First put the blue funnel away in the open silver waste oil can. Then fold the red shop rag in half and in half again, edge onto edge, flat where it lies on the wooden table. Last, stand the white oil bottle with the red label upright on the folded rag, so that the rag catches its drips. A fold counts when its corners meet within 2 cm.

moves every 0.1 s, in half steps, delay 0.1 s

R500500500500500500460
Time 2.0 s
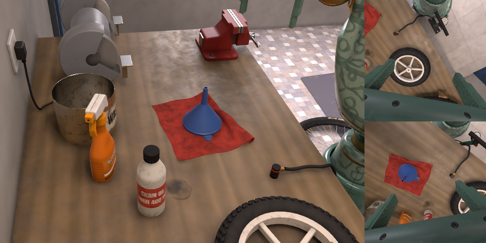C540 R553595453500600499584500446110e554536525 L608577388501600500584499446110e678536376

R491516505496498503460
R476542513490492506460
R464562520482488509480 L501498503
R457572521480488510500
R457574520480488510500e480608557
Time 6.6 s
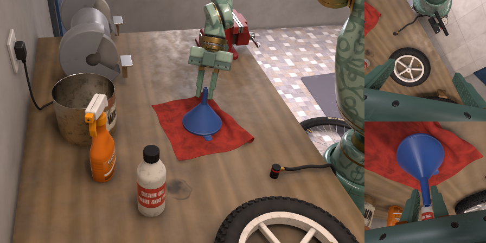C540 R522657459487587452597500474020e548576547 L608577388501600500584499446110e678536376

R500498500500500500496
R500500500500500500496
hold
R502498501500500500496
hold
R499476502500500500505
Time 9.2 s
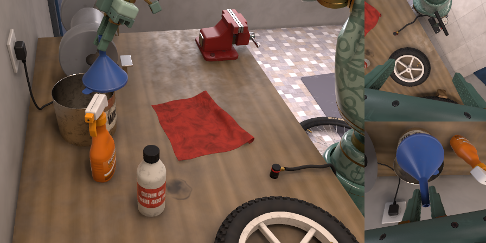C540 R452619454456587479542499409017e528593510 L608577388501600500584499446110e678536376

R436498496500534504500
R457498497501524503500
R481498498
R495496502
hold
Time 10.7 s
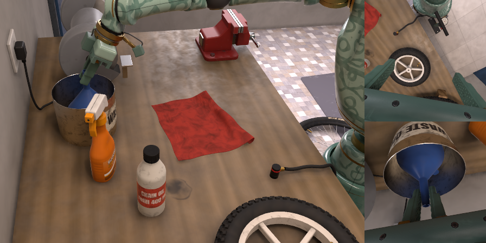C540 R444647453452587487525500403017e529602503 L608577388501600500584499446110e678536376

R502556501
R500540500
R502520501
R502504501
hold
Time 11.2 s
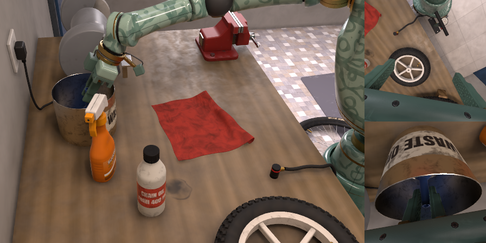C540 R444656453451587487525500403017e529605502 L608577388501600500584499446110e678536376

hold
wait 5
R502498501500500500526
hold
hold
R500498500
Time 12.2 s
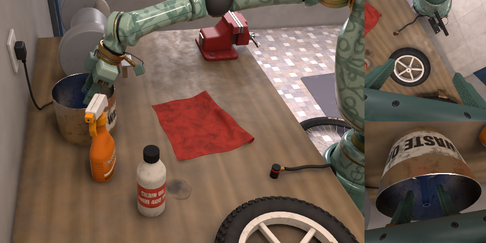C540 R444656453452587487525500403043e529605502 L608577388501600500584499446110e678536376

R506482501
R518452504
R531428510500496500500
R542416513502488496500
R551432513502476490500
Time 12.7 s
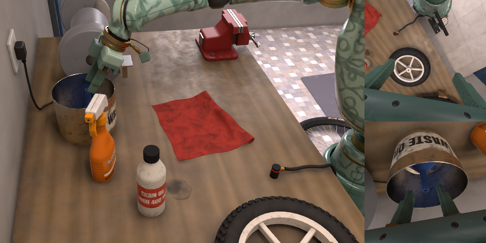C540 R450642454453587486529500404043e529599511 L608577388501600500584499446110e678536376

R554468512504458486500
R554496512508446484500
R553508514509442482500
R552512516510442483500
R552512516511442485500
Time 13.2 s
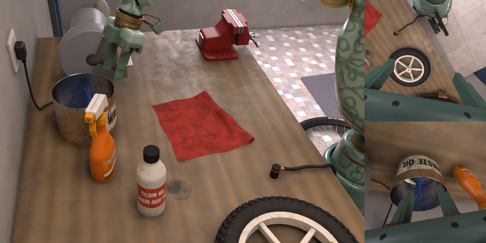C540 R464640458475593475570500428043e531594520 L608577388501600500584499446110e678536376

R552512516513442486500
R551514518515442487500
R551518520516444490500
R550528521518444491500
R548546520517442492500
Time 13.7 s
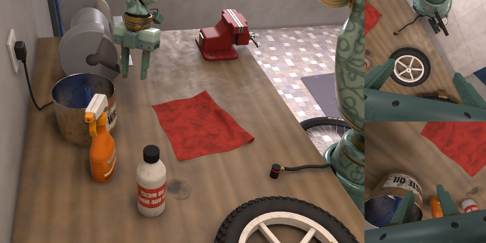C540 R478645462497598482597498475043e532593522 L608577388501600500584499446110e678536376

R546566520516444494500
R544582519517448497500
R540590519516452499500
R534588516513458500500
R529576514511464501500
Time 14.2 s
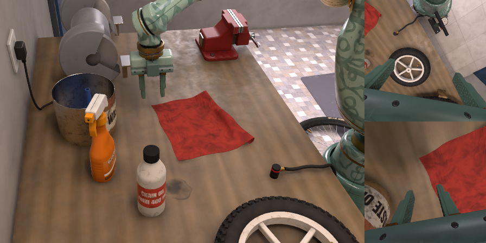C540 R489667467505600497597496522043e533598522 L608577388501600500584499446110e678536376

R522552510508474502500
R508522506504488502500
hold
hold
hold
R506516501
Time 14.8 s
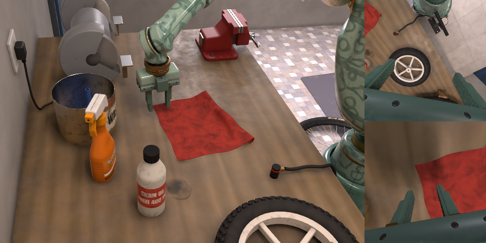C540 R492675469504600501594496534043e533600522 L608577388501600500584499446110e678536376

R513534502
R511538501e497508492
R504532500
R500518500
hold
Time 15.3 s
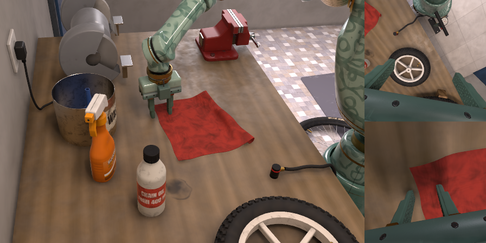C540 R493681469503600501594497534043e533601521 L608577388501600500584500446110e678536376

hold
R502508501502500496494 L496500500
R502504501
R502504501502500496494
hold
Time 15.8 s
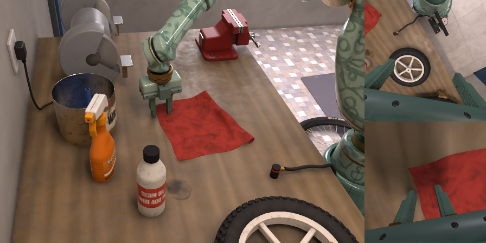C540 R493681469503600501594496534030e533601521 L608577388501600500584499446110e678536376

R502504501501500498494
hold
R502504501500500500494
hold
R500504500501500498494
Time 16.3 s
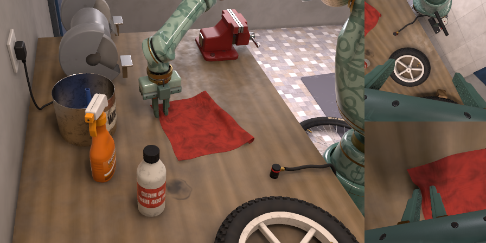C540 R493681469503600501594496534018e533601521 L608577388501600500584499446110e678536376

hold
R500504500500500500496
hold
R500504500500500500497
hold
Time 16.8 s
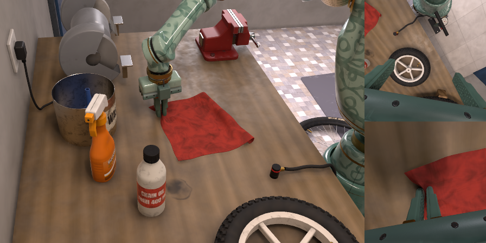C540 R493681469504600501594496534003e533601521 L608577388501600500584499446110e678536376

hold
R496498500494502517500
R489492499489502532497
R474490499488500534500
R460492496489498528500
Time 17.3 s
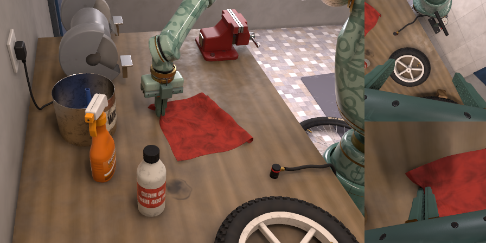C540 R491680468489599497594511533003e534596526 L608577388501600500584499446110e678536376

R451496497491500524504
R445496498492500523500
R447496499492500521500
R452498499493500519500
R471498500494500513500
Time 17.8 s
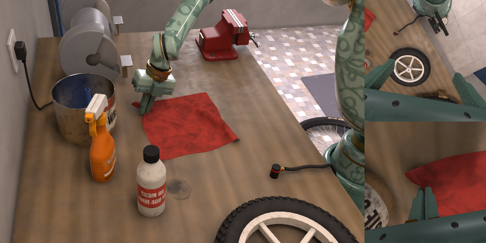C540 R477679468468594489589534531003e534597526 L608577388501600500584499446110e678536376

hold
hold
hold
R511486505501500516500
R524472509501498531500
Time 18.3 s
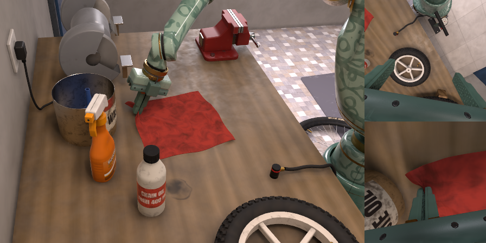C540 R475679468463592488587539531003e535595528 L608577388501600500584499446110e678536376

R540466514498498532500
R549466519497498525500
R551468520498498519500
R553472519499500511500
R557474520501500503500
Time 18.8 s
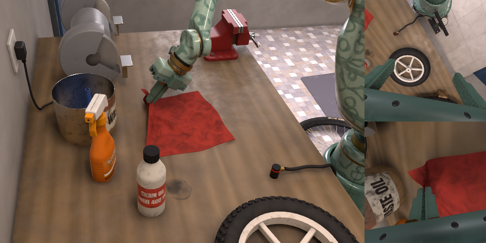C540 R489669473442580486574560532003e538580534 L608577388501600500584499446110e678536376

R561478525503500495500
R563488526505502489500
R564500524506502487500
R562512523505502489500
R556520522502502490500
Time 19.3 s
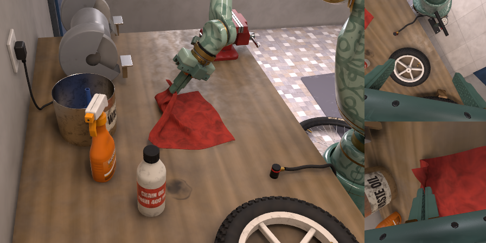C540 R504667478447584489578553533003e541571537 L608577388501600500584499446110e678536376

R549522519
R541524515502500496500
R523516508
hold
hold
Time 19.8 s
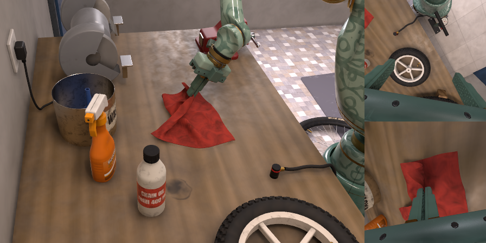C540 R514672482451586490580550533003e541572537 L608577388501600500584499446110e678536376

R500498500
R504500502
R516510508502500496500
R526520515505500489500
R526528515506500483500
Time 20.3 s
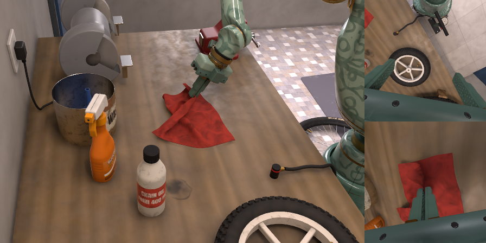C540 R517675484454588492582546534003e541572537 L608577388501600500584499446110e678536376

R522528510507502481500
R511518505503502488500
hold
hold
hold
hold
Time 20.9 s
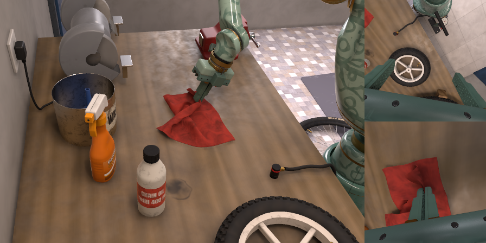C540 R520679485462592494586538534003e540574536 L608577388501600500584499446110e678536376

R500498500500500500514
hold
hold
hold
R505500504505500489500
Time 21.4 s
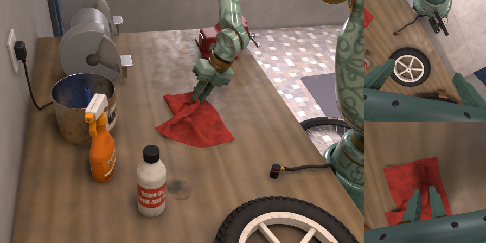C540 R520679485462592494586538534017e540574536 L608577388501600500584499446110e678536376

R514498509514502471500
R526498510516504461500e499500497
R538504514514504462500
R534496512
R522472510497500507500
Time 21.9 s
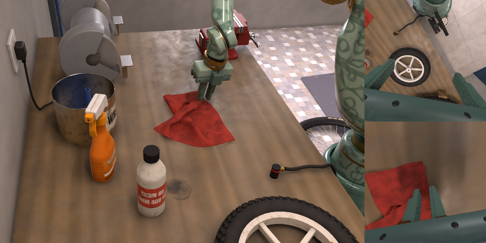C540 R527679488488599505593510535017e540573535 L608577388501600500584499446110e678536376

R495454497496498527500
R456448477501498536500
R429462458504506524500
R424486442503520499500
R429502431500530480500
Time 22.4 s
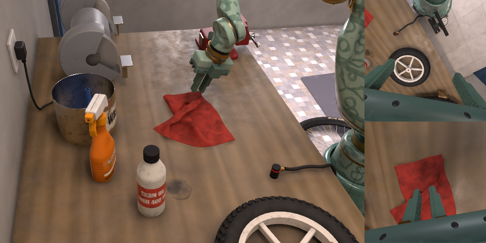C540 R515669480471595507592526530017e539575534 L608577388501600500584499446110e678536376

R434508424496534471500
R435510423491534467500
R436510421488534465500
R441510423488532470500e485594415
R448508433490526475500
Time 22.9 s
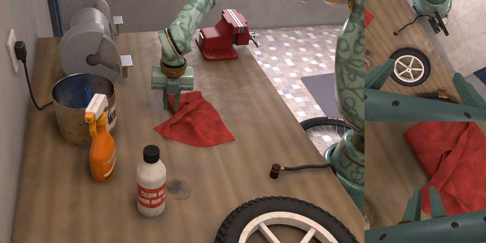C540 R497671459504600503600496497017e533606518 L608577388501600500584499446110e678536376

R463504452492518483500
R483502479
R496500498499502502500
R499498502
hold
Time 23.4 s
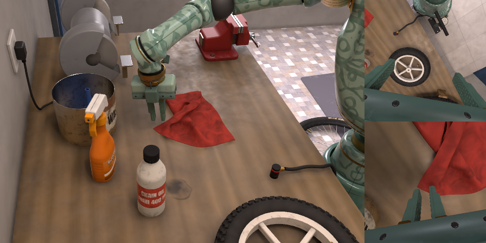C540 R492672453512599499599488490017e532611509 L608577388501600500584499446110e678536376

R495510502500500500510
R488530503
R488542503499500502500
R492540503
R497528501
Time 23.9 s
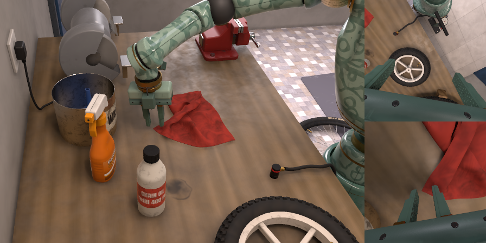C540 R490680453512599499599488490027e532614506 L608577388501600500584499446110e678536376

hold
hold
R500504500
hold
R505504498
R514504498
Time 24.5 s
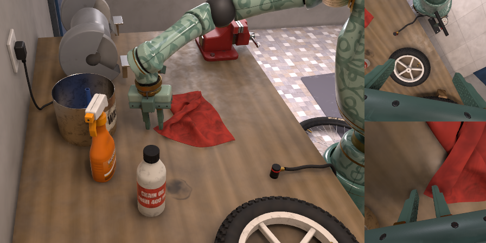C540 R490681453511599499599489489027e533615506 L608577388501600500584499446110e678536376

R521498497
R521490499
R513486500
hold
hold
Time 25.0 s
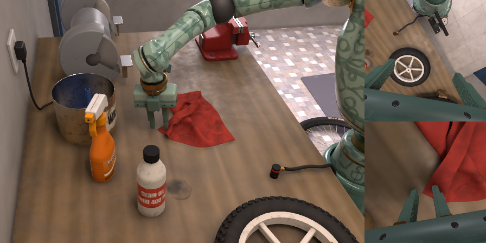C540 R493679453511599499599489489027e533613509 L608577388501600500584499446110e678536376

hold
hold
R502498501500500500494
hold
R500498500500500500494
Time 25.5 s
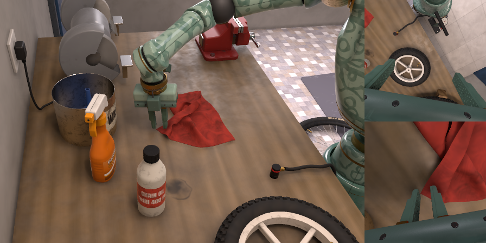C540 R493679453511599499599488489021e533613509 L608577388501600500584499446110e678536376

hold
R500500500500500500495
hold
R502498501500500500497
R502498501
